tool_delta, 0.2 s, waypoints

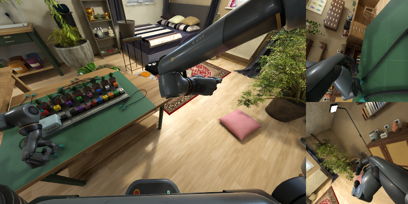R 233 262 378, 41 35 84, 90 1 -44, 5, tips 17 31 107, 25 62 109, 6 44 75, -13 40 66. L -456 510 129, 54 83 -12, -2 16 99, 5, tips 17 -31 107, 25 -61 109, 6 -43 75, -13 -40 67. Base. Head -1 47. Camera 526, 0 74 68, 100 0 0

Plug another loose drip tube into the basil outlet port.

R500500500500500500501t499500500i500500501m500500500r500500499 L507506511500500500501t500500500i500500500m500500500r500500499 B500500500
